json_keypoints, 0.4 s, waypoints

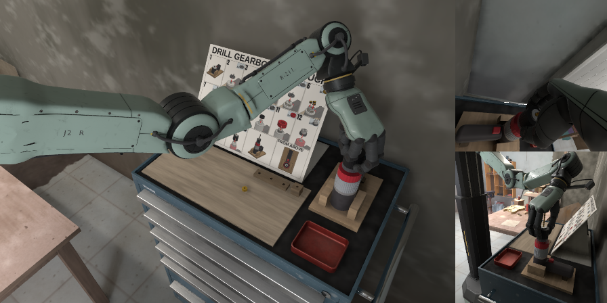R 714 -326 180, 0 0 -100, -39 -92 0, 35, tips 20 29 148, 30 83 150, 8 83 150, -13 48 76. Base. Camera 130 -502 711, 53 52 -67, 67 -74 -5
{"arm": {"points": [714.2, -326.3, 300.3, 724.3, -300.9, 180.3, 703.2, -351.3, 180.3], "thumb": [20.1, 29.2, 148.2], "index": [30.4, 83.2, 149.7], "middle": [8.3, 82.8, 149.8], "ring": [-13.0, 48.0, 75.8]}, "base": [0.0, 0.0, 0.000]}

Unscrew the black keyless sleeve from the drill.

{"arm": {"points": [713.7, -326.4, 300.3, 712.3, -306.5, 180.3, 715.5, -346.3, 180.3], "thumb": [21.1, 54.0, 141.2], "index": [29.5, 70.9, 146.7], "middle": [7.4, 68.6, 144.9], "ring": [-13.0, 49.1, 70.5]}}
